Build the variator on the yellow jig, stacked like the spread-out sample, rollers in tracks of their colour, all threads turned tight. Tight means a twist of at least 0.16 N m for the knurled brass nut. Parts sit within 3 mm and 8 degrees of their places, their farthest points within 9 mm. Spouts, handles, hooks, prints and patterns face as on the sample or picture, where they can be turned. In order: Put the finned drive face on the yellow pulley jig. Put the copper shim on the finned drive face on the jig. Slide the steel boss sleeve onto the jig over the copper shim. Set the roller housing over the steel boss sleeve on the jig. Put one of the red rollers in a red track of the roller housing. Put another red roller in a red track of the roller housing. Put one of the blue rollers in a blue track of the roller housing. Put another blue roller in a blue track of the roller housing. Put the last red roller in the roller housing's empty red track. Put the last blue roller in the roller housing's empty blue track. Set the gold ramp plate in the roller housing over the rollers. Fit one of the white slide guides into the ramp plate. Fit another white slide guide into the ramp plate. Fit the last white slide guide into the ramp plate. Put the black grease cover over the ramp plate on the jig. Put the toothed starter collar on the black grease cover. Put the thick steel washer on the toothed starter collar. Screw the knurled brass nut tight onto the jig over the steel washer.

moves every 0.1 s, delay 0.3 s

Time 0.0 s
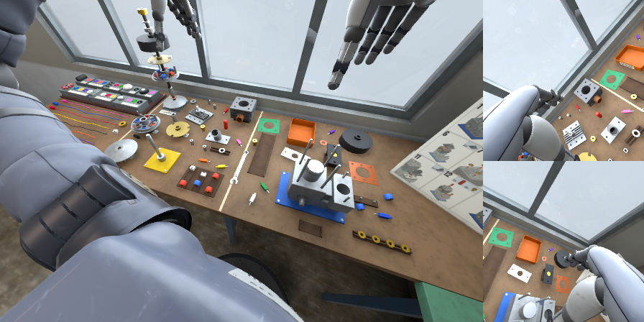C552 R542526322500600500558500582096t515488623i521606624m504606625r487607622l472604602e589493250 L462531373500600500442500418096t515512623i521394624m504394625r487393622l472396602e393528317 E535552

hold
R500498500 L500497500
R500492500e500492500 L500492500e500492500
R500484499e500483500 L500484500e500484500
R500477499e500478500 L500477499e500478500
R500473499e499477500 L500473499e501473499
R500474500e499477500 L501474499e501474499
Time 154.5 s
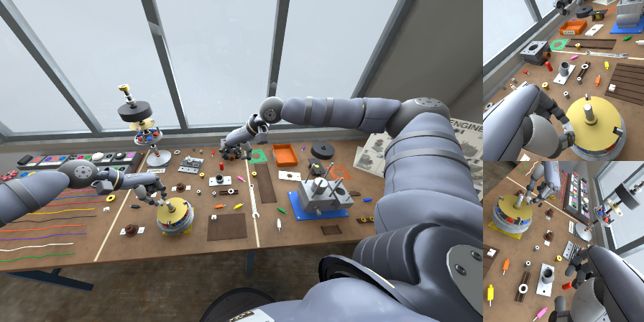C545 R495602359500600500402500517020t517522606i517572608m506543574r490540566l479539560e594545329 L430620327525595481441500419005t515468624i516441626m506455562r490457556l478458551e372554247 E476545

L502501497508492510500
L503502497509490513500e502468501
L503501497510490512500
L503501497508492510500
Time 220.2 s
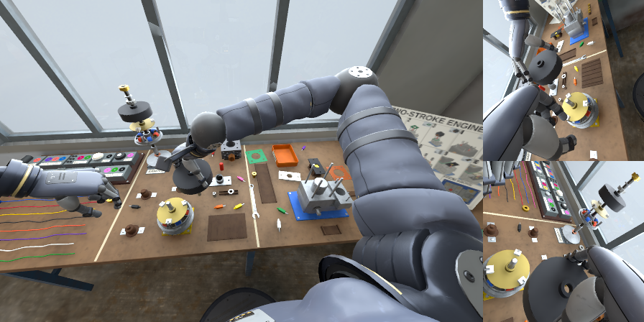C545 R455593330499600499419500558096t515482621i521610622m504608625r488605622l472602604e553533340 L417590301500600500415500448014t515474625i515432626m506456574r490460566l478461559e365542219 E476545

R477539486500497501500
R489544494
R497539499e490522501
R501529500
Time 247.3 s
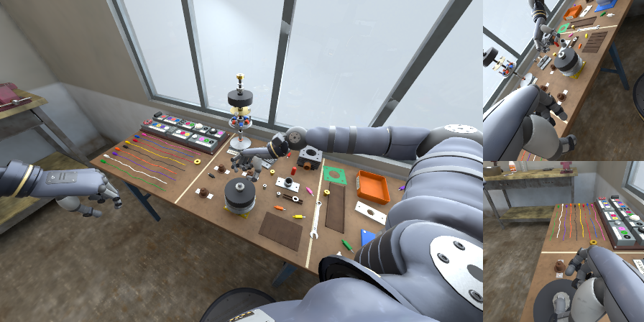C545 R499607342458577452422497563023t516520606i517572608m506544574r490540566l479539559e609553317 L417590302500600500415500448014t515474625i515432626m506456574r490460566l478461559e365542219 E476545

B500500437
R502500500 L501500501 B500500431
B500500429
B500500432
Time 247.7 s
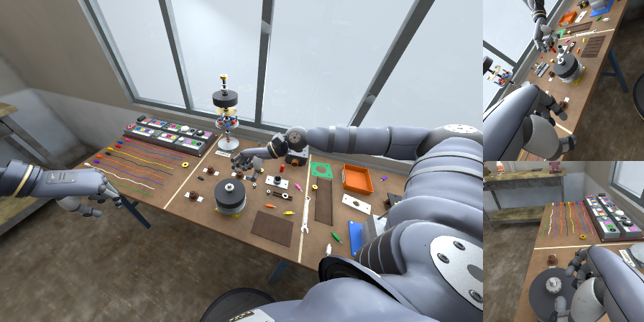C545 R500607342458577452422497563021t516522606i517571608m506544574r490540566l479539560e612553314 L417590302500600500415500448014t515474625i515432626m506456574r490460566l478461559e365542222 E476545

B500500438
B500500448
B500500461
R498500499 B500500477
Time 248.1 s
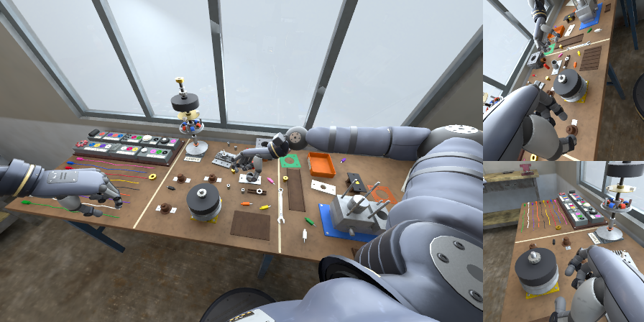C545 R500607342458577452422497563021t516521606i517572608m506544574r490540566l479539560e611553315 L417590302500600500415500448014t515474625i515432626m506456574r490460566l478461559e365542222 E476545

L499500499 B500500492
L498500498
hold
R499499500
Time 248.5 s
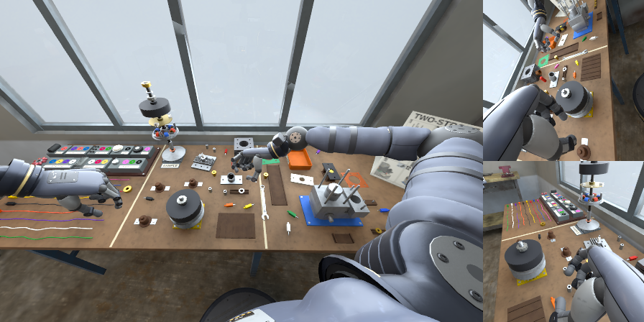C545 R499607342458577452423497563021t516521606i517572608m506544574r490540566l479539560e609553317 L417590302499600500415499448014t515474625i515432626m506456574r490460566l478461559e365542219 E476545

hold
hold
hold
R500499500501505498500
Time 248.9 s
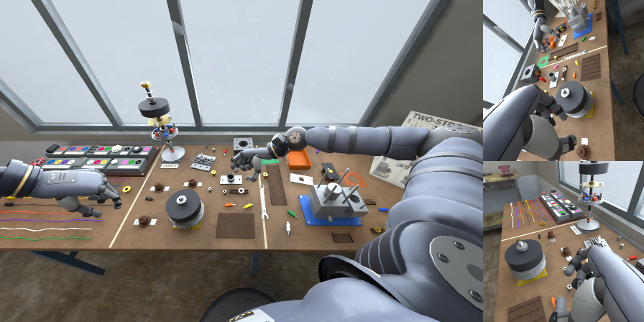C545 R499607342458577452422497563021t516521606i517572608m506544574r490540566l479539560e609553317 L417590302500600500415500448014t515474625i515432626m506456574r490460566l478461559e365542219 E476545

R501498500502511495500
R501501501503516493500
R501504502504518493500
R500505503504519493500
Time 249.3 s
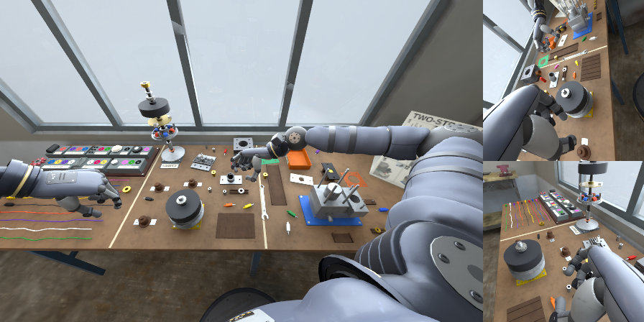C545 R499607342458578455426498567021t516521606i517572608m506544574r490540566l479539560e610552316 L417590301500600500415500448014t515474625i515432626m506456574r490460566l478461559e365542218 E476545

R500507505504522491500
R500508506505525490500
R500509507505528489500
R499510508505531488500
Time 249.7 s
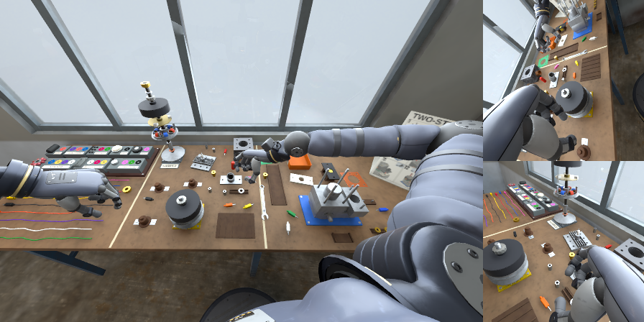C545 R500609343456584468443501582021t516521606i517572608m506544574r490540566l479539560e610550316 L417590302500600500415500448014t515474625i515432626m506456574r490460566l478461559e365542219 E476545

R498510509505533487500
R498510509501533486500
R498511509496533486500
R499511509495533486500e442499528
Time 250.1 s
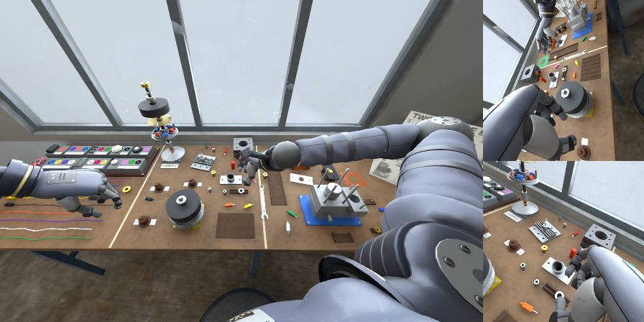C545 R500613347463592491480502598021t516521606i517572608m506544574r490540566l479539560e602552324 L417590302500600500415500448014t515474625i515432626m506456574r490460566l478461559e365542219 E476545

R499512509495533485500e442498523
R499512508494533485500e445502517
R498516506495529487500
R499528505497518492500
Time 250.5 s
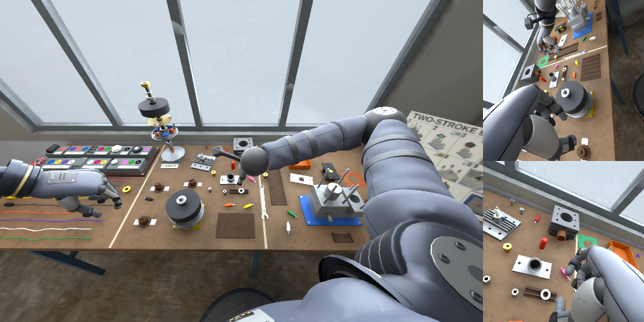C545 R500618352483599503534503594021t516521606i517572608m506544574r490540566l479539560e574552339 L417590301500600500415500448014t515474625i515432626m506456574r490460566l478461559e365542219 E476545

R500539504498508496500
R501544502
R501539500e492519498
R501528499e494513498
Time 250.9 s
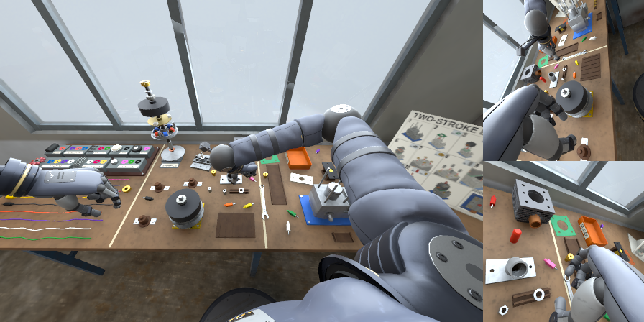C545 R501627354499600500565500576021t516521606i517572608m506544574r490540566l479539560e560558341 L417589302500600500415500448014t515474625i515432626m506456574r490460566l478461559e366542219 E476545

R500516500e497507499
hold
R500500500
hold
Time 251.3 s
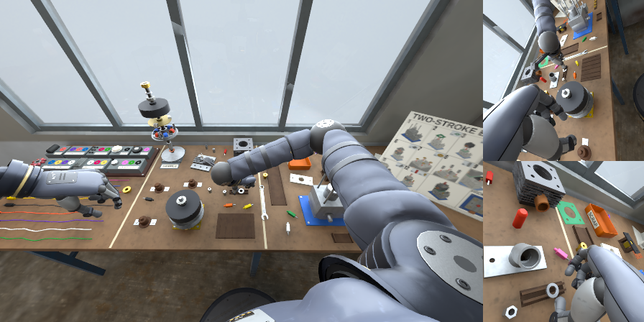C545 R501643354500600500565500576021t516521606i517572608m506544574r490540566l479539560e558566341 L417590302500600500415500448014t515474625i515432626m506456574r490460566l478461559e365543219 E476545

hold
R500505500
R500510500
R501512499500501500500
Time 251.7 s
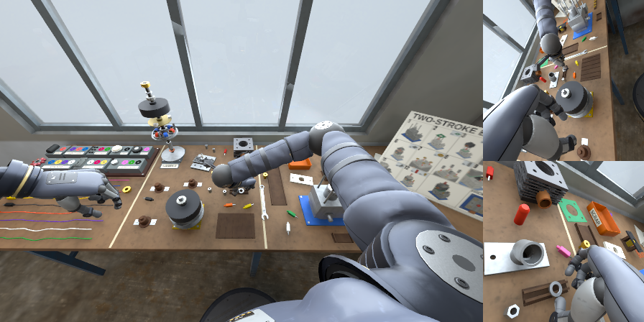C545 R500644355500600500565500576021t516521606i517572608m506544574r490540566l479539560e558566341 L417590301500600500415500448014t515474625i515432626m506456574r490460566l478461559e365542219 E476545

R501511500
R500506500
hold
hold
